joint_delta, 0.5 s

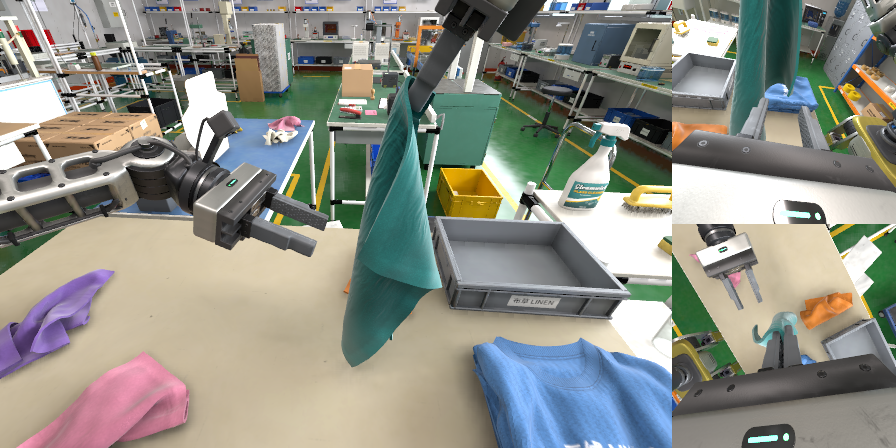R joints 124 28 -91 82 -59 83 -16, 470 -42 473, 19 39 -90, 96 -28 8, 3. L joints 81 55 -82 100 -27 56 -76, 425 68 324, -14 -95 -29, -99 15 0, 42. Torso joints 452. Base. Head 6 34. Camera 128 9 543, 82 8 -57, 10 -100 0

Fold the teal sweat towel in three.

R500500500500500500499497 L500415503432501573477500 B500500500
